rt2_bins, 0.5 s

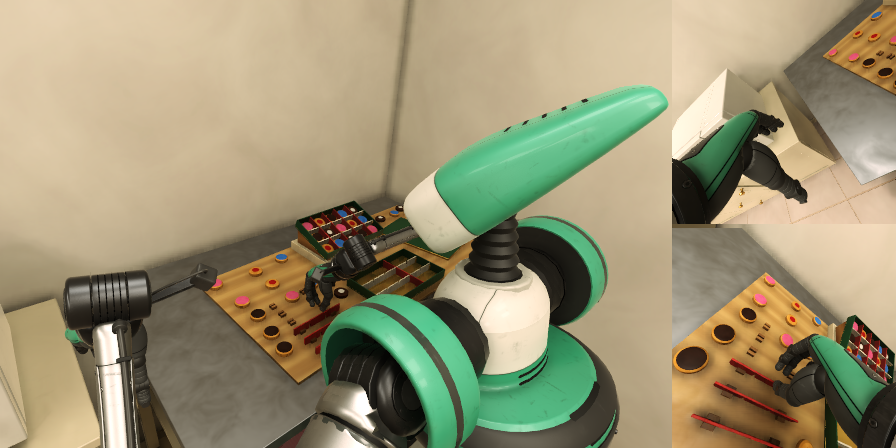R 463 -16 68, 0 0 -100, 100 3 0, 14, tips 15 33 124, 24 62 125, 6 62 126, -10 40 66, -21 39 59. L 334 429 247, 0 0 -100, -100 0 0, 96, tips 15 12 123, 21 -106 124, 4 -106 125, -13 -107 122, -28 -104 102. Base. Camera -135 485 689, 66 -60 -45, -65 -76 6

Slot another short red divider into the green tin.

0 127 130 125 127 125 131 218 128 128 128 128 128 128 128 128 128 128 128 128 128 128 128 128 128 128 128 128 128 0 128 128 128 128 128 128 128 128 128 128 128 128 128 128 128 128 128 128
